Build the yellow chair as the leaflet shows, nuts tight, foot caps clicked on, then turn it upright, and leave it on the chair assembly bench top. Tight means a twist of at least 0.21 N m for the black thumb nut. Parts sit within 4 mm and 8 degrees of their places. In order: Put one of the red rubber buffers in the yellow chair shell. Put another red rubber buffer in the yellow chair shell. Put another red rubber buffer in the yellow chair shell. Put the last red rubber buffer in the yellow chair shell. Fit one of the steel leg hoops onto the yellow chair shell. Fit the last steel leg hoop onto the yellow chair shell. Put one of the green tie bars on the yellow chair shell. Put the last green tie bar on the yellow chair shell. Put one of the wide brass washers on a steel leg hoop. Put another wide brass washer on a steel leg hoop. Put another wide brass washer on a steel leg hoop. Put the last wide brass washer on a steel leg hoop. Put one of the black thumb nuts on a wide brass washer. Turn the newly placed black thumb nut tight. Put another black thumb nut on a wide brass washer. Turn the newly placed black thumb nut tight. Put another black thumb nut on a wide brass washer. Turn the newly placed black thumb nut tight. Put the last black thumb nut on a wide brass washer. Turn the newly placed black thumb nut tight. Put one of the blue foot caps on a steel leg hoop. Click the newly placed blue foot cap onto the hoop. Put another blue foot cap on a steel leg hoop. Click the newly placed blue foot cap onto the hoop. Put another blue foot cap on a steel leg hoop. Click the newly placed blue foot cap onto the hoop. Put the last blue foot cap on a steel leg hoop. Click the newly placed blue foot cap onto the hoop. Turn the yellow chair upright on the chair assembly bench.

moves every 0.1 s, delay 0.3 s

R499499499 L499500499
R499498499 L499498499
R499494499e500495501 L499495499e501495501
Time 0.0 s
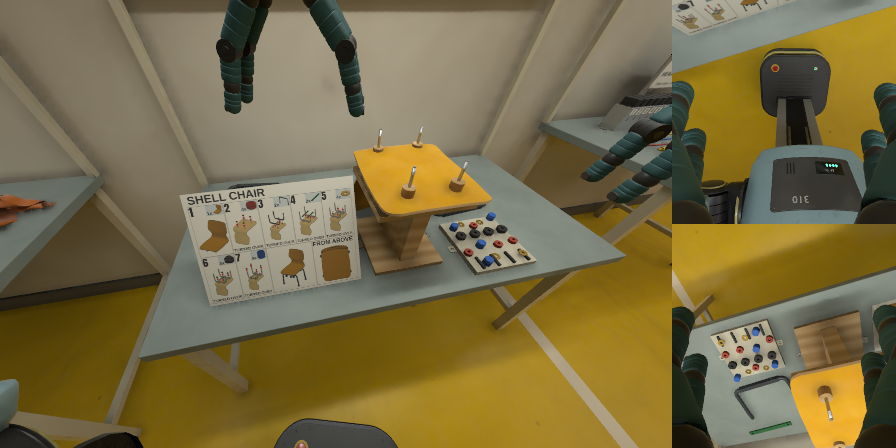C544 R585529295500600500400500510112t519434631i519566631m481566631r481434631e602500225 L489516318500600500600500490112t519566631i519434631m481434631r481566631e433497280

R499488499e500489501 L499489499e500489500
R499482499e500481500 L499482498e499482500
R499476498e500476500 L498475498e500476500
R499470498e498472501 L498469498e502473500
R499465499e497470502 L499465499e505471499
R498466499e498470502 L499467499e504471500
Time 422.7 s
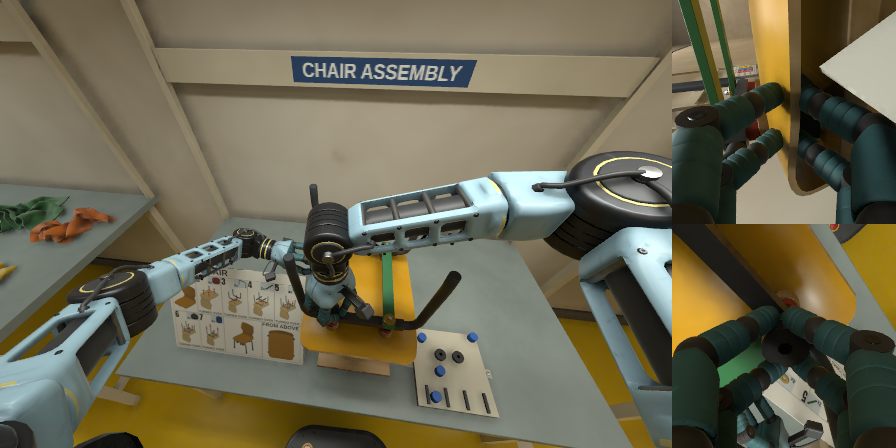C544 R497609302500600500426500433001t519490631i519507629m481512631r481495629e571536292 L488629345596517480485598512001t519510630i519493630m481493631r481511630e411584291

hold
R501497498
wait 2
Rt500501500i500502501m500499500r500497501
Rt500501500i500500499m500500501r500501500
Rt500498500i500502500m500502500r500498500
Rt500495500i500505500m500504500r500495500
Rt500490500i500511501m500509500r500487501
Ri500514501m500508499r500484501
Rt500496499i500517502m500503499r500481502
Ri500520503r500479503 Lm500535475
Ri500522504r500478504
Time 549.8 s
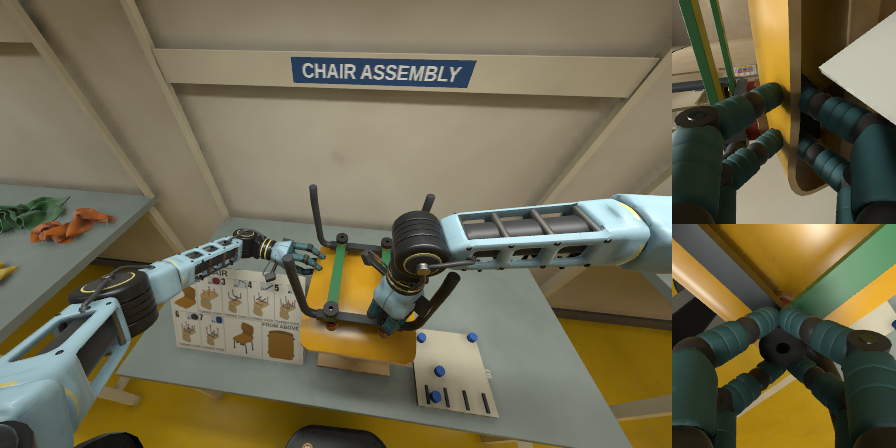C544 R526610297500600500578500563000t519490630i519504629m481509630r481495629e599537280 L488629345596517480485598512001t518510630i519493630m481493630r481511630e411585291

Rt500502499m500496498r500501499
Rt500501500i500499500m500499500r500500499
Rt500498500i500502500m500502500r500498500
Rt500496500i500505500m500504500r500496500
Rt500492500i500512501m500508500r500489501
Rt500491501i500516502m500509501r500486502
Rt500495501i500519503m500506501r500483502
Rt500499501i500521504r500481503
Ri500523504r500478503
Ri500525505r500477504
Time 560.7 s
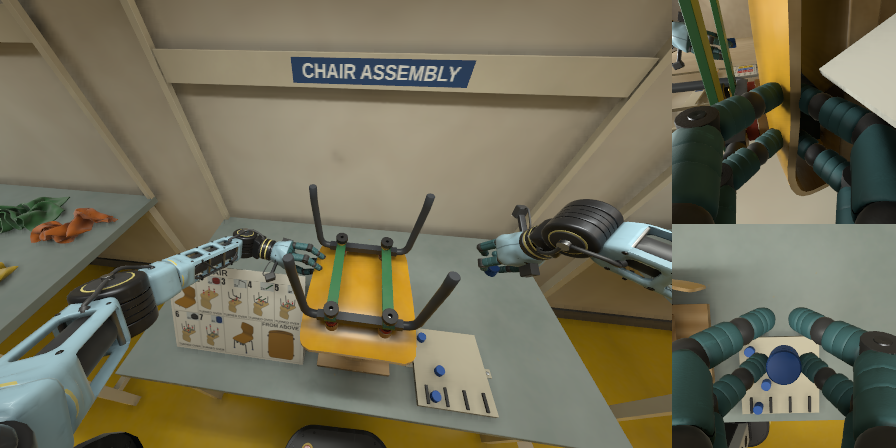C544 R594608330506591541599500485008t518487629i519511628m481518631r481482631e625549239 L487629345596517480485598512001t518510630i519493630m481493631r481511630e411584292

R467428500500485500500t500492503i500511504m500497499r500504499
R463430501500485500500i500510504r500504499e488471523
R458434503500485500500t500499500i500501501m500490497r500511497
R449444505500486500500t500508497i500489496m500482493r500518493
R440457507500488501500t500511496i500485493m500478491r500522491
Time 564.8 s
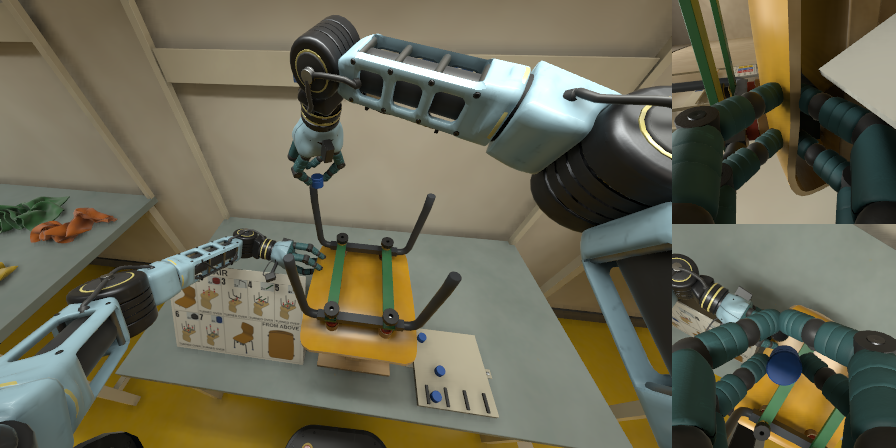C544 R488560354485592537593500537000t518492627i519504625m481517630r481483631e559522289 L488629345596517480485598512001t518510630i519493630m481493631r481511630e411584291

R500506500t500497501i500504502m500493498r500507498
R501506499t500506498i500493497m500485495r500515495
R501506499t500511496i500484493m500478491r500522491
R501507499t500509496
R501509498i500492496
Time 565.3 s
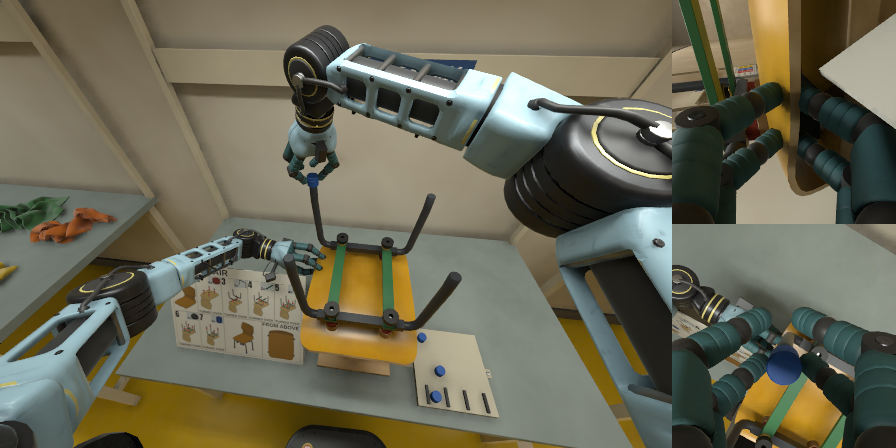C544 R486562357485591538593500537010t518485630i519512629m481518631r481482631e554524290 L488629345596517480485598512001t518510630i519493630m481493631r481511630e411584291

R501511498t500498501i500503502m500488496r500512496
R501509498t500492503i500511504m500497499r500503499
hold
Rt500497501i500505502m500494498r500507498
Rt500505498i500494497m500486495r500514495
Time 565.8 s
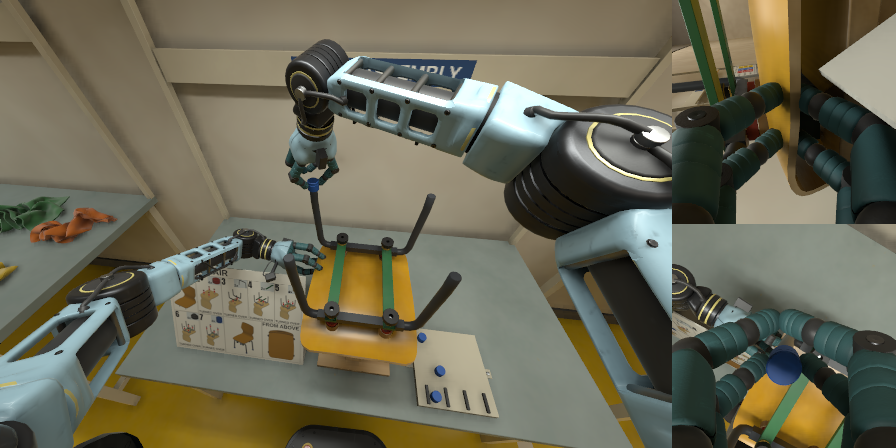C544 R486566358485591538593500537000t518490628i519505627m481518631r481482631e555525290 L488629345596517480485598512001t518510630i519493630m481493631r481511630e411584291

Rt500511496i500485493m500479491r500521491
Rt500510496i500486493m500478490r500522490
Rt500504498i500493497m500481492r500519492
Rt500495502i500505502m500491497r500509497
Rt500486503i500517505m500503500r500497500
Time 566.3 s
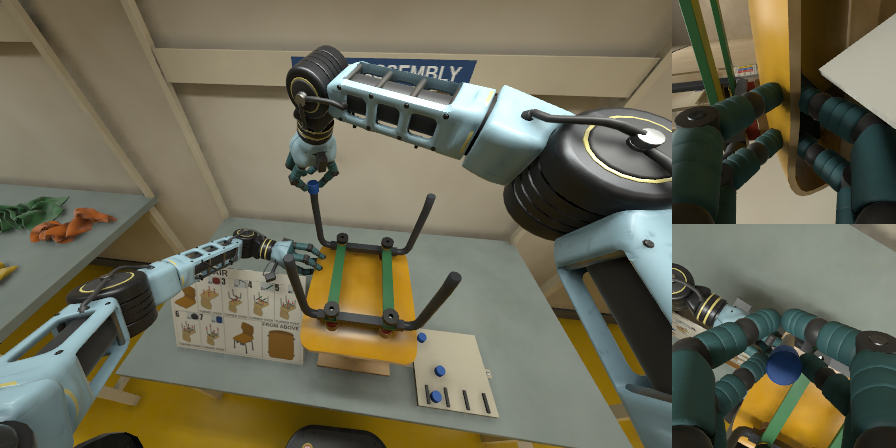C544 R486567358485591538593500537000t518491628i519506627m481517631r481482631e555526290 L488629345596517480485598512001t518510630i519493630m481493631r481511630e411584291

Rt500484503i500520505m500508500r500493500
Rm500508501r500492501
hold
Rm500502500r500498500
hold
hold
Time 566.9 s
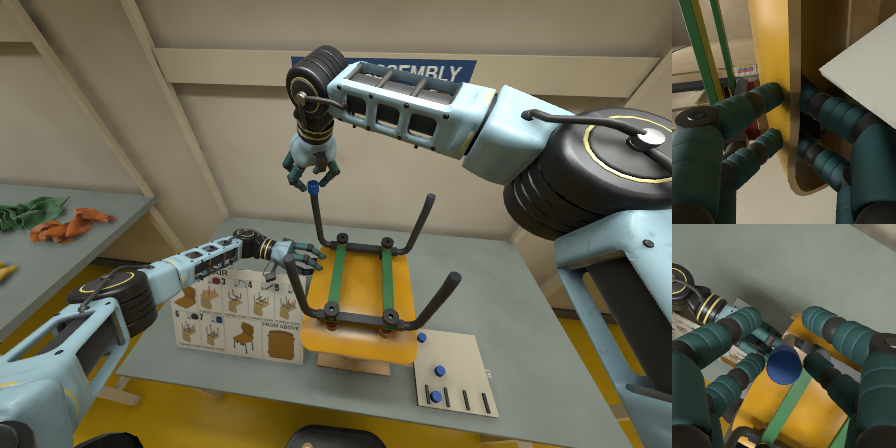C544 R486567358485591538593500537028t518477631i519521631m481523631r481477631e555526290 L488629345596517480485598512001t518510630i519493630m481493631r481511630e411584291

hold
R502492498
R502484498
R504479499
R506479500
R512485502 Lm500534476
R516492504
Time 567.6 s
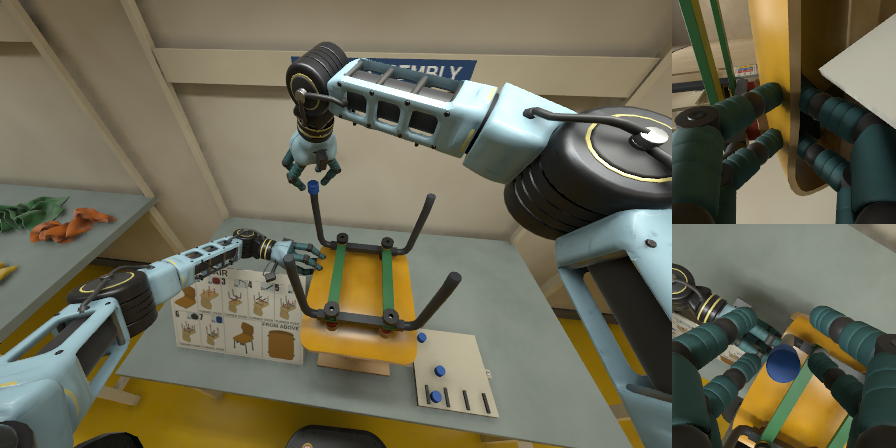C544 R486565358485591538593500537033t518475631i519524631m481525631r481475631e555525290 L488629344596517480485598512001t518510630i519493630m481493631r481511630e411584291

R517500504
R514506503
R509510501
R504512500
R502514499
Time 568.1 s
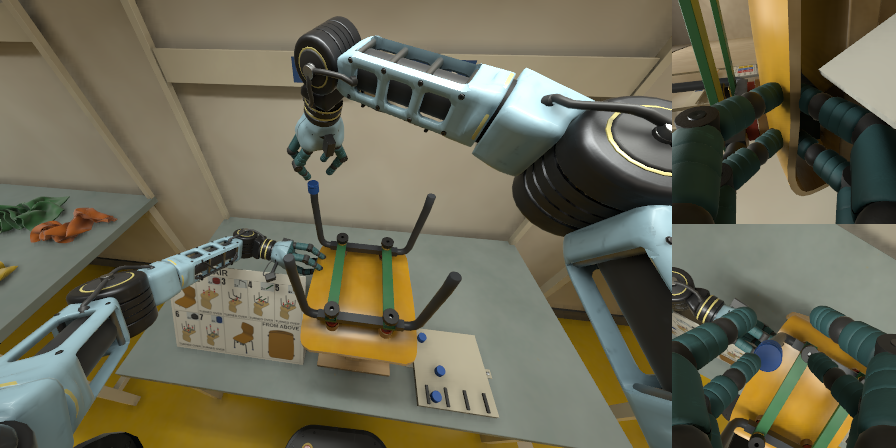C544 R490560359485591538593500537033t518475631i519524631m481525631r481475631e556524290 L488629345596517480485598512001t518510630i519493630m481493631r481511630e411584291

R501515498
R502514499
R502513499r500499502
hold
Rr500499503
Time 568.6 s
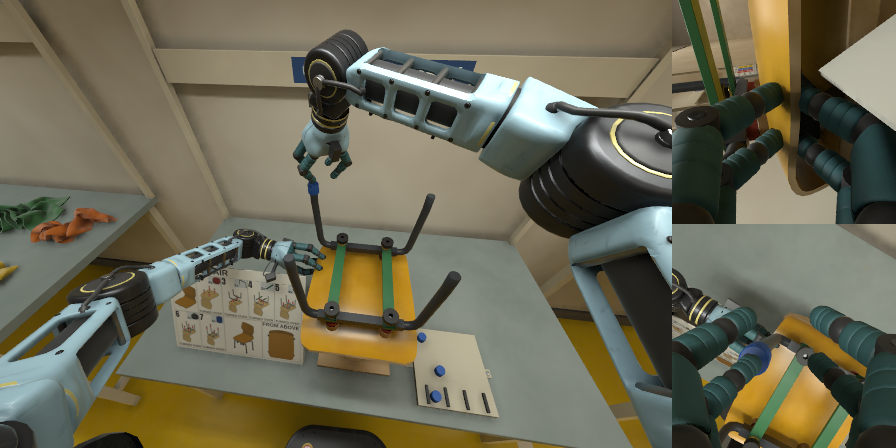C544 R491563360484591538593501537033t518475631i519524631m481525631r481475630e559525291 L488629345596517480485598512001t518510630i519493630m481493631r481511630e411585292

Rr500499504
R502512500
R502509500r500498504
R502505500r500498504
R502500500r500498504
R502495500r500498504
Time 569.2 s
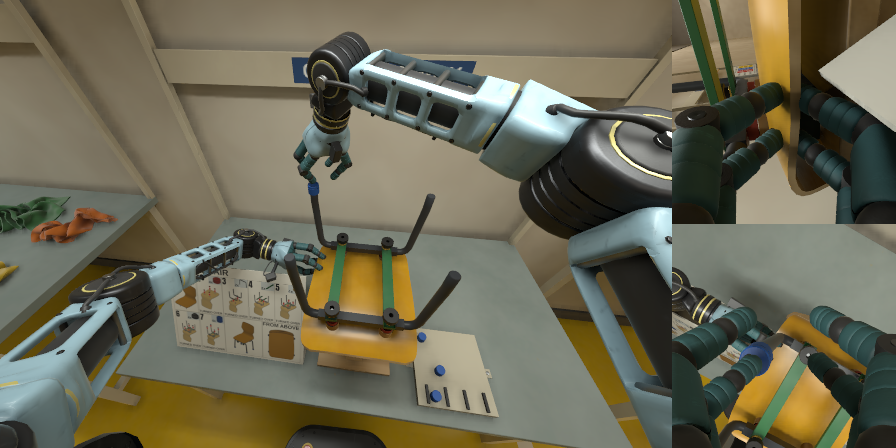C544 R491563360483591537593503536033t518475631i519524631m481525631r481476629e559526291 L488629345596517480485598512001t518510630i519493630m481493631r481511630e412585292

R499492498r500498503
R494491496r500498502
R489492494r500499500
R485494492r500501498
R486500492r500501497
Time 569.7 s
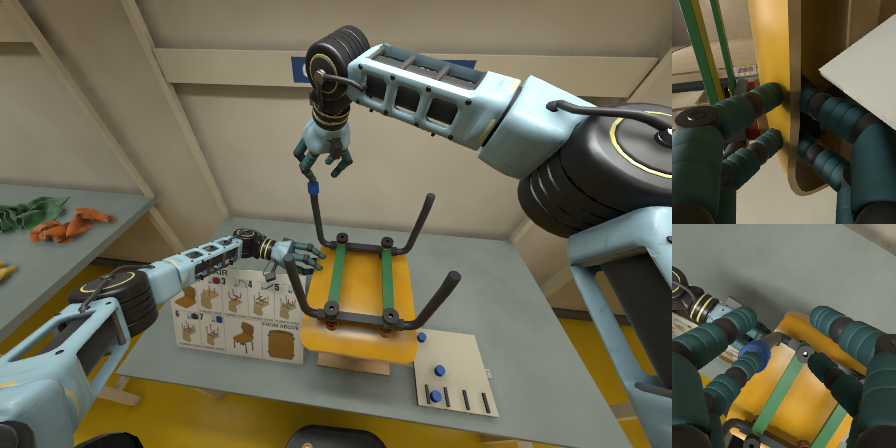C544 R492562360484592537593501537033t518475631i519524631m481525631r481475633e558525290 L488629345596517480485598512001t518510630i519493630m481493631r481511630e411584292

R490508493r500501498
R495515495e497503502
R498519497
R500517498
hold
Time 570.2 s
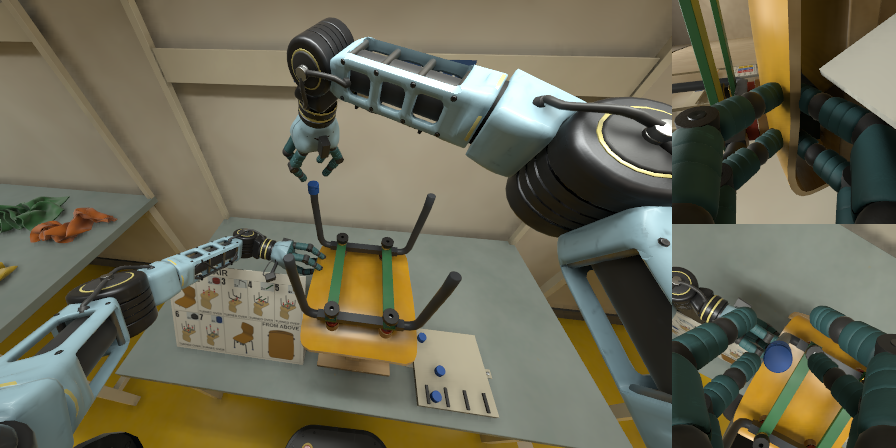C544 R487561358485591538593500537033t518475631i519524631m481525631r481475632e554524289 L488629345596517480485598512001t518510630i519493630m481493631r481511630e411584291

hold
hold
Rt500510500i500495500m500490500r500506499
hold
Rt500504500m500496500r500505500
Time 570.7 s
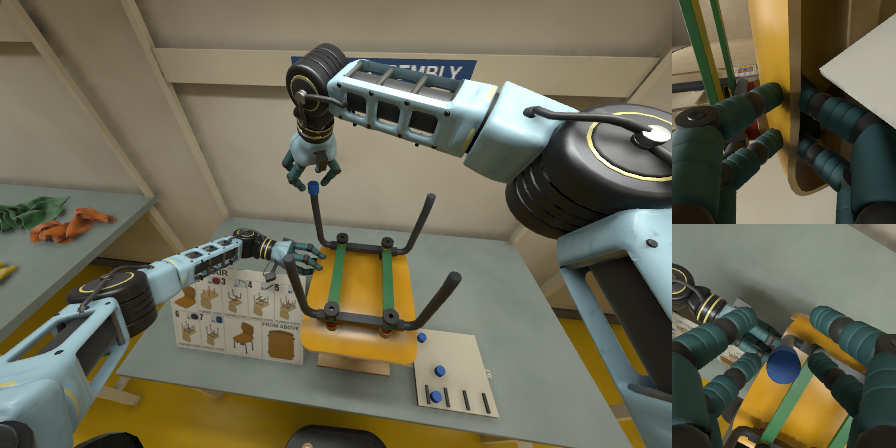C544 R486567358485591538593500537033t518475631i519524631m481525631r481475631e555525290 L488629344596517480485598512001t518510630i519493630m481493631r481511630e411584291

Rt500503500i500495500r500504500
Rr500499500
Rt500501500i500499500m500498500r500501500
Rt500504498i500493497m500490497r500509497
Rt500509496i500485494m500482494r500518494
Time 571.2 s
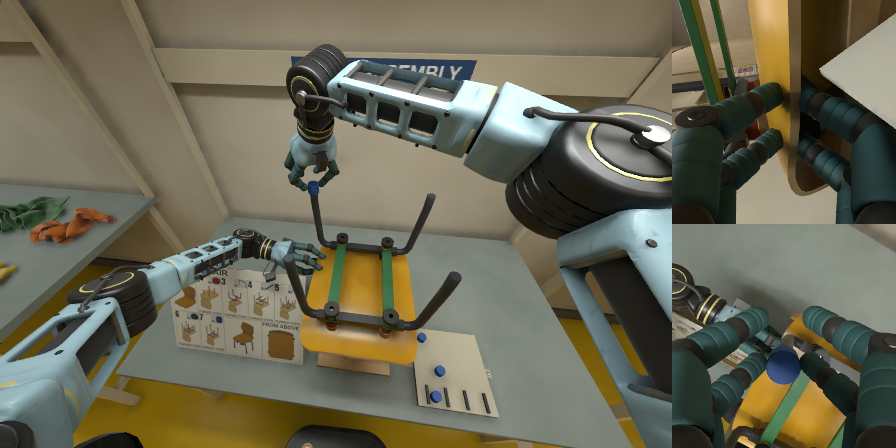C544 R486567358485591538593500537020t518483631i519519631m481519631r481480631e555525290 L488629344596517480485598512001t518510630i519493630m481493631r481511630e411584291

Rt500513494i500480491m500477490r500523490
Rt500509496i500486493
R501497497t500503498i500494497m500480491r500520491
R501494497t500497501i500503501m500489496r500511496
R501492497t500492503i500511504m500497499r500503499
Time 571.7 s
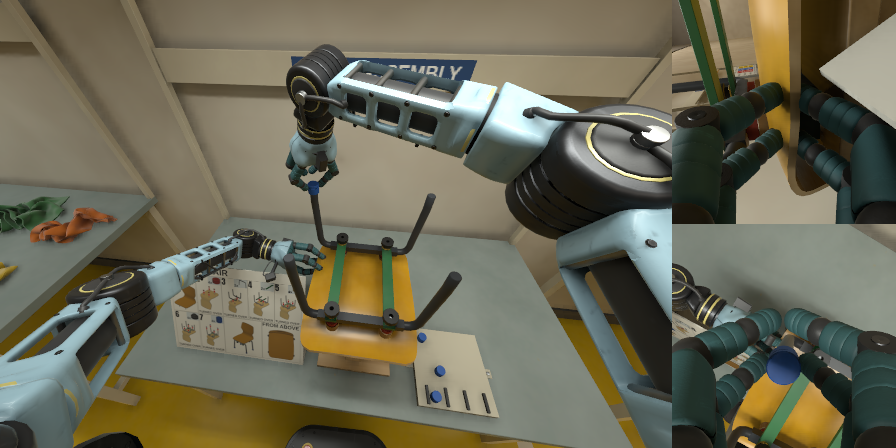C544 R486567358485591538593500537000t518493627i519506626m481517631r481482631e555525290 L488629344596517480485598512001t518510630i519493630m481493631r481511630e411584291

Rt500494503i500510504
Rt500500501i500501501m500489496r500510497
Rt500508497i500490495m500481492r500517493
Rt500511495i500484492m500477489r500522490
Rt500506497i500490495m500479491r500520492
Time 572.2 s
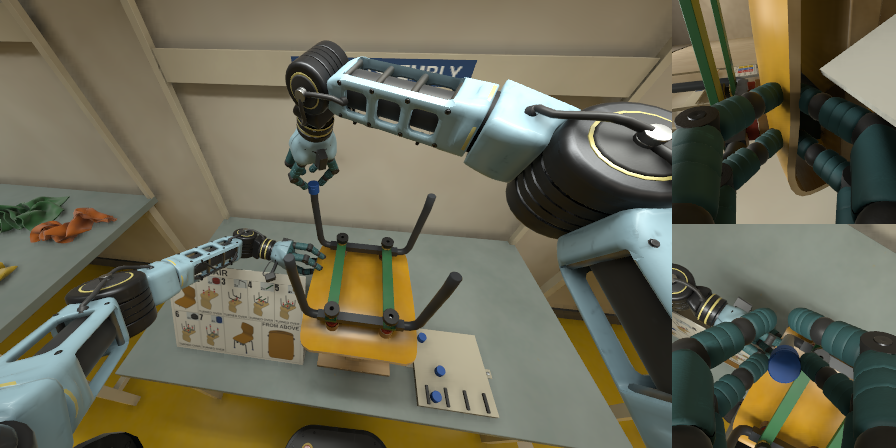C544 R486566357485591538593500537009t518487629i519512629m481519631r481481631e555525290 L488629344596517480485598512001t518510630i519493630m481493631r481511630e411584291

Rt500502499i500496498m500481492r500518493
Rt500497501i500502501m500487495r500512496
Rt500488503i500513504m500498499r500501499
Rt500483503i500520505m500506500r500493500
Rm500507500r500492500
Rt500492501m500508500r500492500
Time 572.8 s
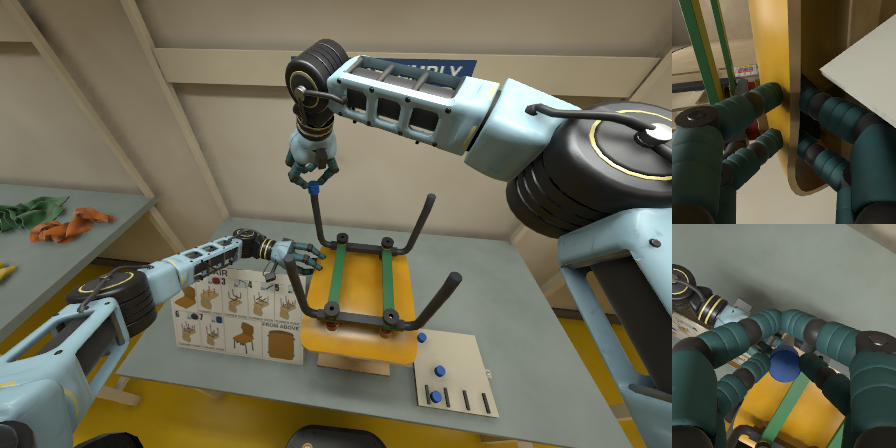C544 R486565358485591538593500537000t518493627i519505626m481518631r481483631e555525290 L488629344596517480485598512001t518510630i519493630m481493631r481511630e411584291

Rm500504500r500496500
Rm500501500r500499500
hold
hold
R503489498
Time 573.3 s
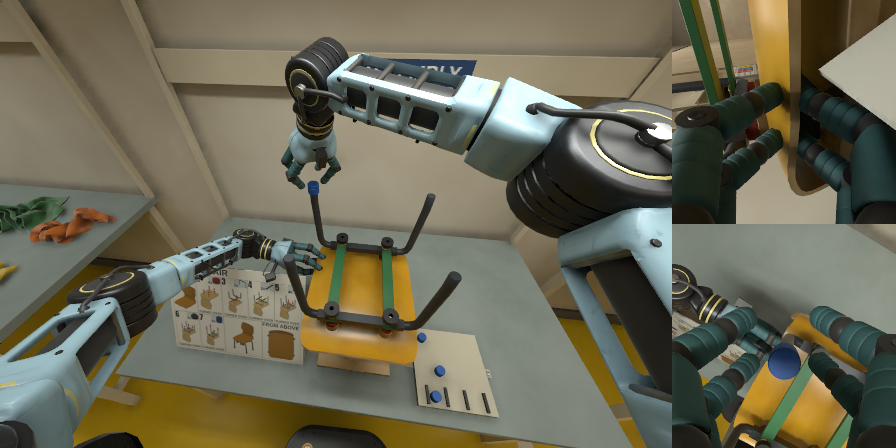C544 R486565357485591538593500537034t518475631i519525631m481526631r481474631e554525290 L488629345596517480485598512001t518510630i519493630m481493631r481511630e411584291

R507480497
R523476492500502500500
R542480487499503500500
R559487482499504500500
R570493479499505500500
R574497477498505500500
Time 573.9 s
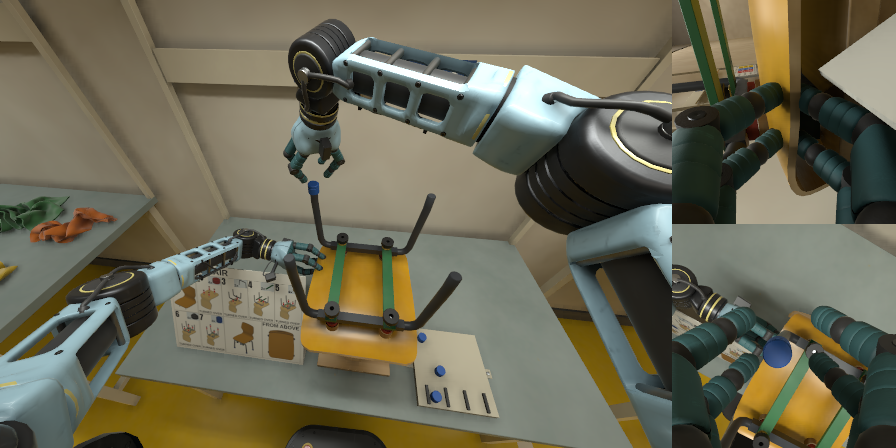C544 R489560357485591538593500536035t518474631i519525631m481526631r481474631e556523289 L488629344596517480485598512001t518510630i519493630m481493631r481511630e411584291

R575499476498505499500
R575499477498505499500e561502474
R575499477498505499500e558504471
R575499477498505499500e555507468
R575499476498505499500e551510466
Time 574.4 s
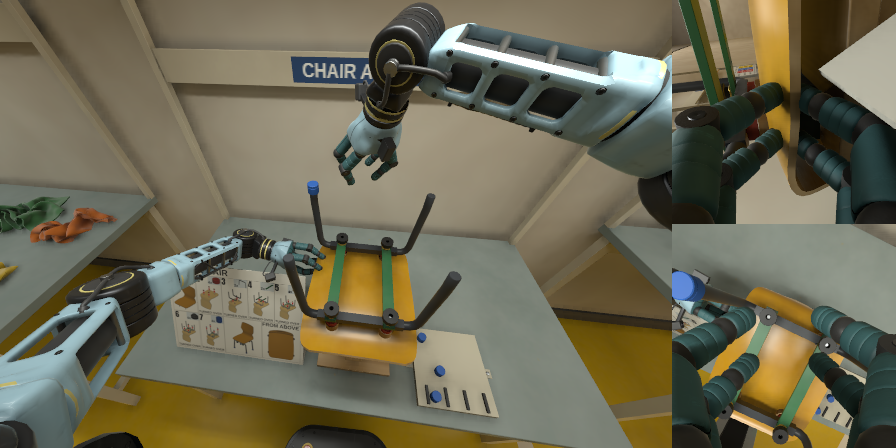C544 R512557350487591538595500531035t518474631i519525631m481526631r481474631e580520284 L488629345596517480485598512001t518510630i519493630m481493631r481511630e411584291

R575500477498505499500e548513463
R574501477498505499500
R574503477497506499500
R573508477497507499500
R568520479497510499500
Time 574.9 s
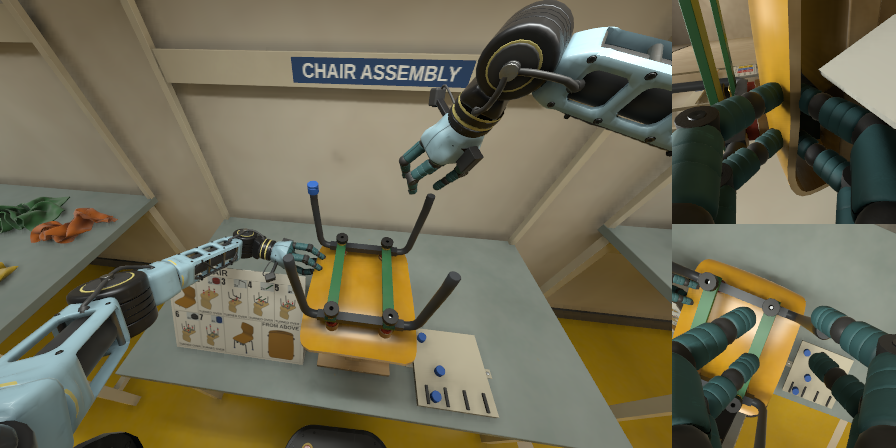C544 R544557340490592538597500524035t518474631i519525631m481526631r481474631e603523270 L488629345596517480485598512001t518510630i519493630m481493631r481511630e411584291

R561534481497513500500
R547550485496516500500
R534562489495518500500
R521569493495519499500e508519492
R513573495496519499500e504516499
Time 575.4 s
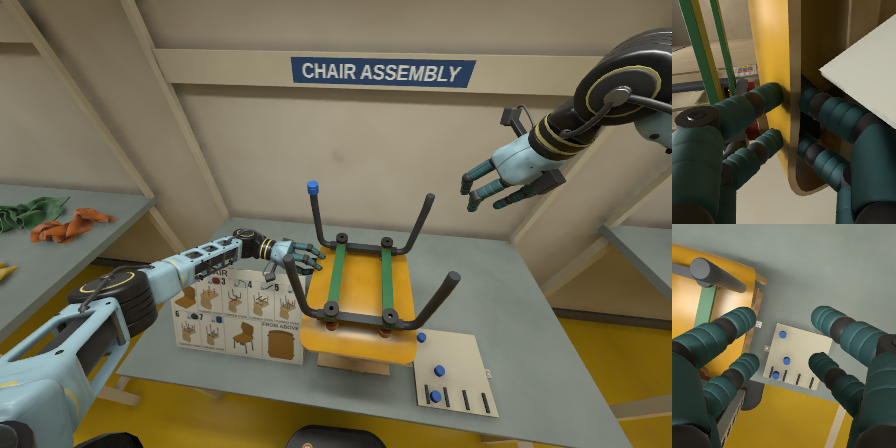C544 R571564332495593537599501512035t518474631i519525631m481526631r481474631e617532255 L487629345596517480485598512001t518510630i519493630m481493631r481511630e411584292

R508575496496519500500e501514504
R506575496496519500500
R505576495496518501500
R503575494497518500500
R500575491497517501500
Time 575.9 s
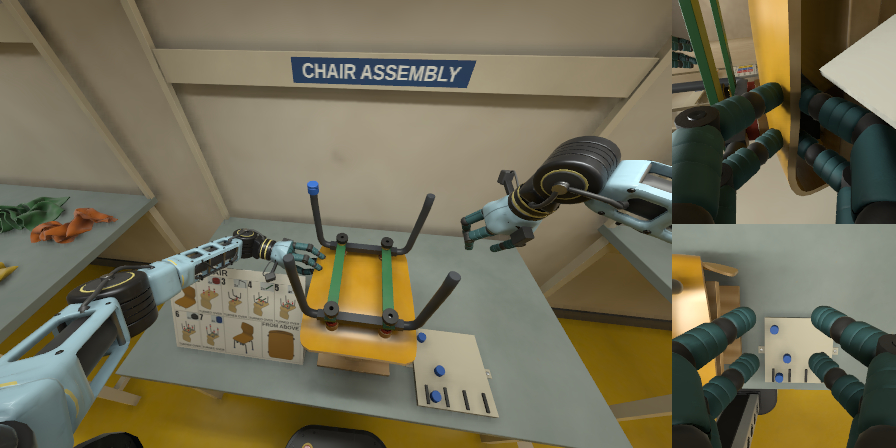C544 R579592330504595531599501486035t518474631i519525631m481526631r481474631e621540250 L488629345596517480485598512001t518510630i519493630m481493631r481511630e411584292

R496574488498516501500
R492574485498515501500e492517519
R489573483498514501500
R486573481498513501500
R485572481498513501500
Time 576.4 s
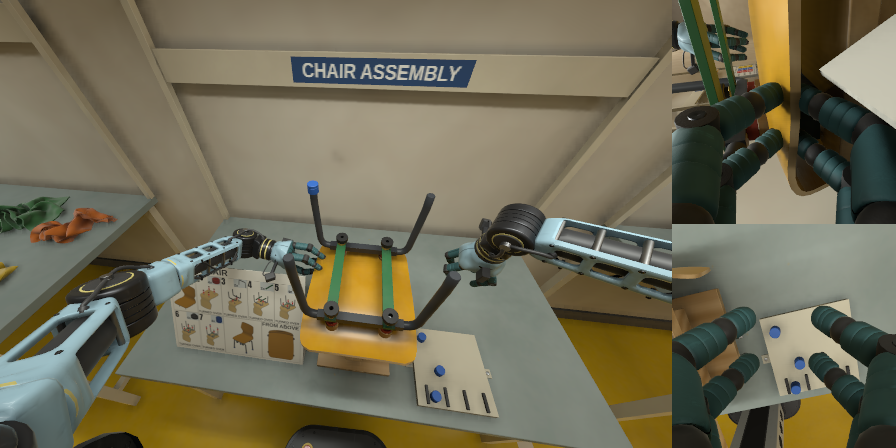C544 R579622328509597524593500463035t518474631i519525631m481526631r481474631e620547255 L487629345596517480485598512001t518510630i519493630m481493631r481511630e411584291

R485572481498512501500
R486572483499512501500
R489572487499510501500e478533523
R493569490499509501500e477534520
R496559494500506501500e479529516
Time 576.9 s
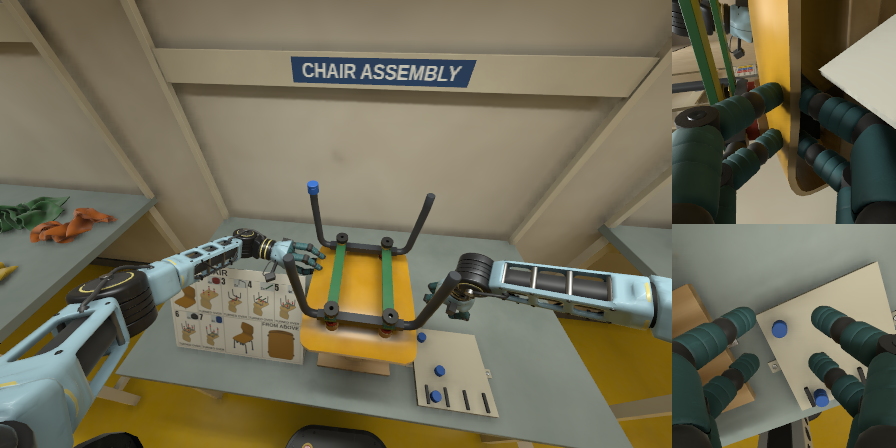C544 R575648322512597519586499448035t518474631i519525631m481526631r481474631e615556264 L488629345596517480485598512001t518510630i519493630m481493631r481511630e411584291

R498546497500505501500
R499528498
R499514499
hold
hold
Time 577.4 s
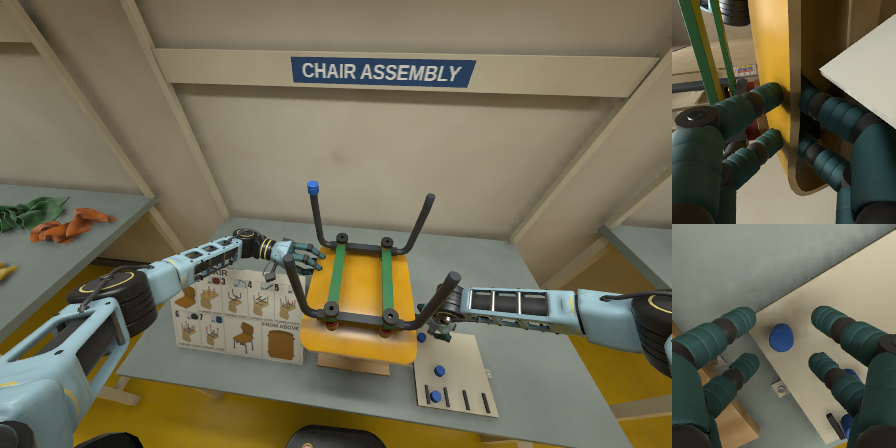C544 R572675318513598516579499438035t518474631i519525631m481526631r481474631e607568271 L488629345596517480485598512001t518510630i519493630m481493631r481511630e411584291

hold
hold
hold
hold
R500500500
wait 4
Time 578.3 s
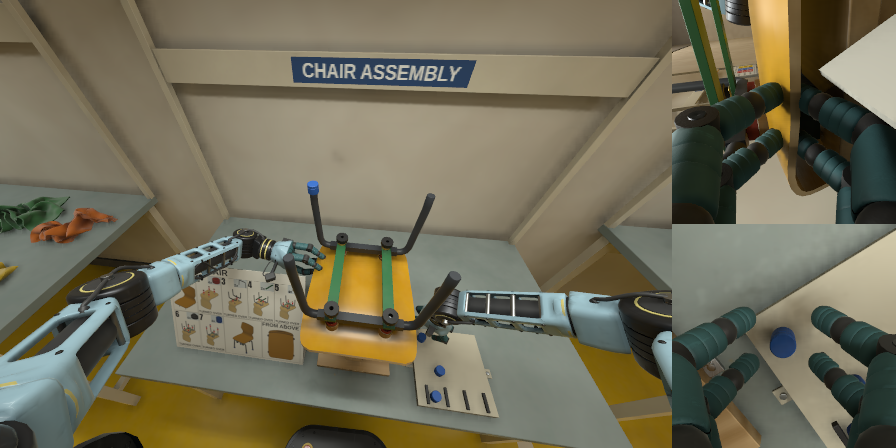C544 R572677318513598516578500438035t518474631i519525631m481526631r481474631e606571272 L488629345596517480485598512001t518510630i519493630m481493631r481511630e411584291

R499507499
R499515499
R499520499
R500521499
R500520499
R500518498
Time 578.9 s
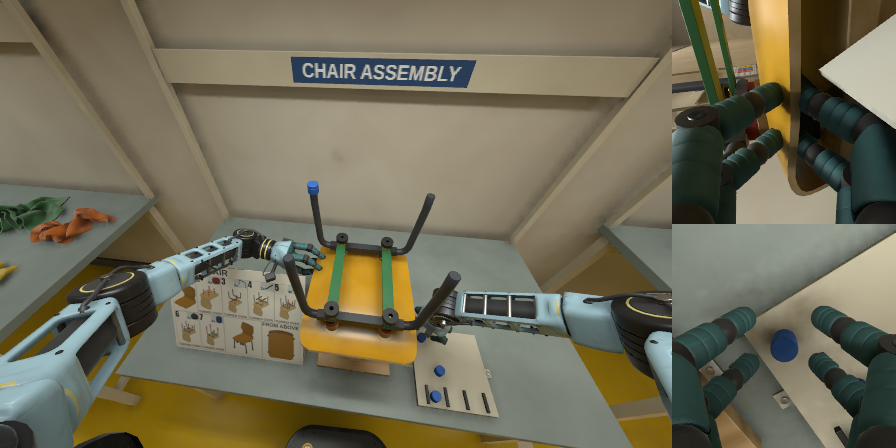C544 R572680319513598516578500438035t518474631i519525631m481526631r481474631e605572273 L488629345596517480485598512001t518510630i519493630m481493631r481511630e411584291

R499512499
hold
hold
R500500499t500505500i500495500m500494500r500505500
Rt500502500i500498500m500498500r500502500
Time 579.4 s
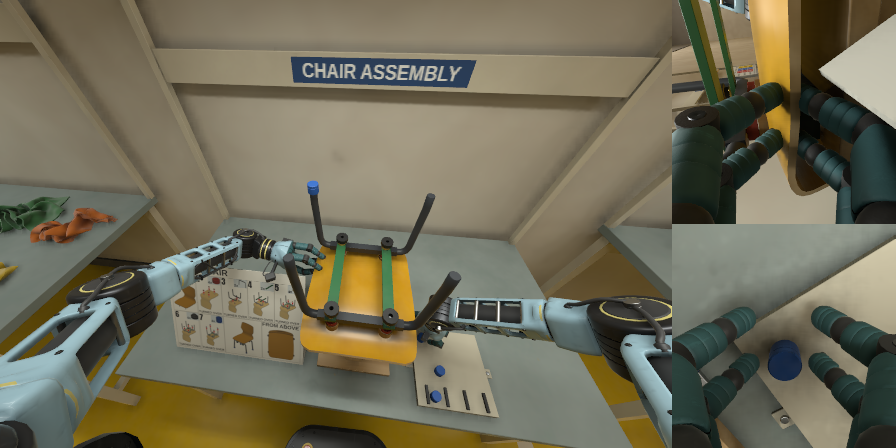C544 R571688318513598516578499438035t518474631i519525631m481526631r481474631e601577274 L488629345596517480485598512001t518510630i519493630m481493631r481511630e411584291

Rt500506499i500491498m500491498r500509498
Rt500504500i500496500m500495500r500504500
Ri500496501r500504501
Rt500503501i500498501m500502501r500498501
Rt500504500i500496500
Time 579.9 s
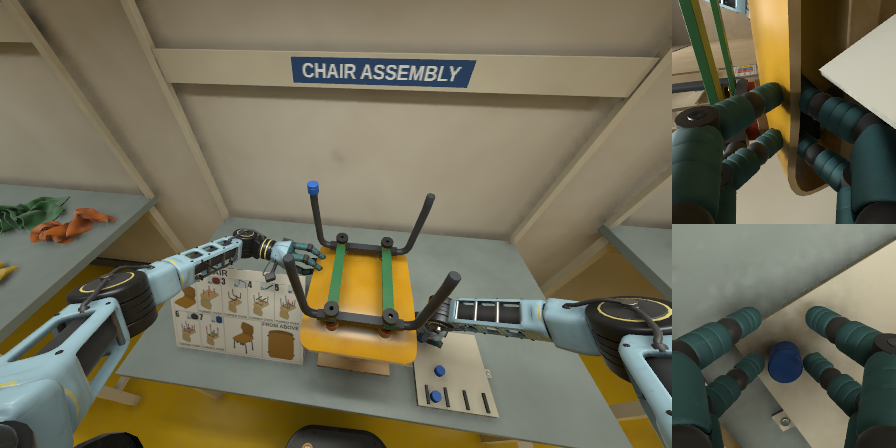C544 R571688319513598516578500438024t518479630i519520630m481520630r481479630e601577274 L488629345596517480485598512001t518510630i519493630m481493631r481511630e411584291

Rt500504498i500493497m500491497r500508497
Rt500510496i500484494m500481494r500519494
Rt500513495i500480491m500475490r500525491
Rt500510496r500523491
Rt500505498i500492496m500478491r500522491
Rt500499501i500501501m500487496r500513496
